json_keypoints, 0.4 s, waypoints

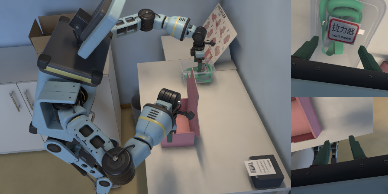R 446 -238 231, 1 0 -100, 8 -100 0, 44. L 626 380 125, 2 -1 -100, 10 -99 1, 95. Base. Camera 429 -1000 1172, -7 72 -69, 100 4 -5
{"right": {"points": [445.0, -238.7, 351.1, 443.2, -206.2, 231.2, 448.3, -270.2, 230.9]}, "left": {"points": [623.8, 380.7, 244.9, 631.6, 322.8, 125.4, 619.8, 437.3, 124.5]}, "base": [0.0, 0.0, 0.000]}

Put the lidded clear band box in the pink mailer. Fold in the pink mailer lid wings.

{"right": {"points": [444.5, -239.3, 350.4, 443.2, -206.1, 230.7, 447.9, -270.1, 230.1]}, "left": {"points": [624.0, 380.8, 268.3, 632.6, 315.3, 148.8, 618.7, 444.6, 147.7]}}
